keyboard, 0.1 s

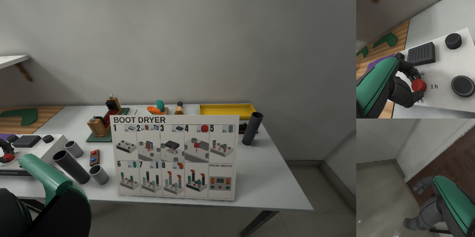R 525 305 72, -1 100 0, 88 1 47, 68, tips 15 5 124, 23 88 126, 6 88 125, -10 40 66, -21 39 60. L -751 447 338, 1 100 0, 39 -1 -92, 24, tips 14 -26 124, 24 -65 125, 6 -65 125, -10 -43 56, -22 -42 50. Base. Head 27 33. Camera 539, -4 64 76, 100 6 0

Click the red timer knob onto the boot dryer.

L> r2 x15 thumb 0 1 1 index 0 -1 0
